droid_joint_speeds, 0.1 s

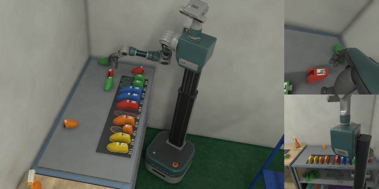R joints -33 11 68 109 10 -74 50, 67 -627 130, 8 -2 -100, -22 -98 0, 61, tips 15 8 124, 24 84 125, 6 84 125, -10 40 66, -21 39 60. Torso joints 903. Base. Camera 1523 489 1519, -64 -36 -68, -54 84 7

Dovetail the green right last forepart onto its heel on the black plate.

[0.21, 0.24, 0.15, -0.37, -0.32, -0.30, 0.34, 0.36, 0.000, 0.000, 0.000, 0.000, 0.000, 0.000, 0.000, 0.000, 0.000, 0.000, 0.000, 0.000, 0.000, 0.000, 0.000, 0.000, 0.000, 0.000, 0.00]
